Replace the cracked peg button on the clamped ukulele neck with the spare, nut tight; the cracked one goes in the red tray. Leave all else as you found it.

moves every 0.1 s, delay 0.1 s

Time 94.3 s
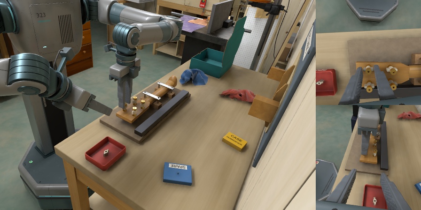C533 R468601395538570561585500447060e358568354 L482619429500600500545500590028e521561504

L500476502499500499500
L499468503496500498505
L497463505492500496500e504478510
L496463508488500494505e507479518
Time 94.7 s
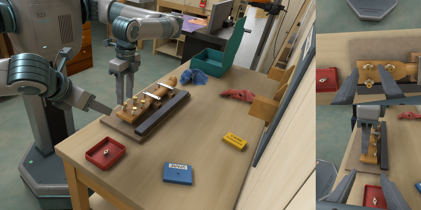C533 R468601395538570561585500447060e358568354 L482611429501600498545502589047e522555505

L495467510483500492500e509482525
L495470512481500490505
L495472512479500490500
L494472512479500490503
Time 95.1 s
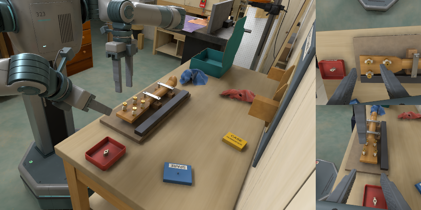C533 R468601395538570561585500447060e358567354 L481602431509598482545513588057e524551511

L494473512480500490500
L494477511483500491500
L495482509487500493500
L497488506491500496500
